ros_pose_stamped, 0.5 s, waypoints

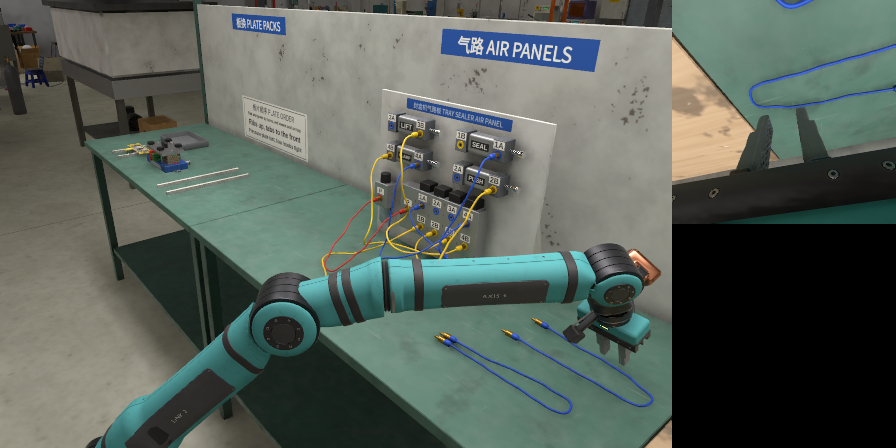R 1057 -269 962, 41 13 -90, -31 95 0, 28. Base. Camera 318 -902 1597, 25 88 -41, 96 -28 0
pose: {position: {x: 1.0570, y: -0.2685, z: 0.9617}, orientation: {x: -0.154, y: 0.963, z: 0.035, w: 0.218}}
gripper: {position: 0.0277}
base: {forward: 0.0000, left: 0.0000, turn_left: 0.000}

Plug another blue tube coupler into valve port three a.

pose: {position: {x: 0.9780, y: -0.1800, z: 0.9646}, orientation: {x: -0.427, y: 0.851, z: 0.138, w: 0.272}}
base: {forward: 0.0002, left: 0.0000, turn_left: 0.000}
